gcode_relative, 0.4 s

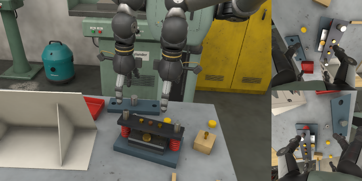R 538 -88 171, -1 -1 -100, -100 -9 1, 92, tips 0 -56 145, 23 102 129, 0 54 147, -23 101 131. L 525 60 172, -1 -1 -100, 100 9 -1, 93, tips 0 56 145, 23 -103 129, 0 -54 147, -23 -100 131. Base. Camera 1183 179 610, -80 -28 -53, -34 94 2

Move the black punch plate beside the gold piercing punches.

T1 G91 G1 X50.4 Y37.4 Z-10.9 A-0.4 B0.0 C-4.6 S92.9
T2 G91 G1 X62.8 Y38.4 Z-11.8 A-0.2 B-0.1 C-5.1 S93.3
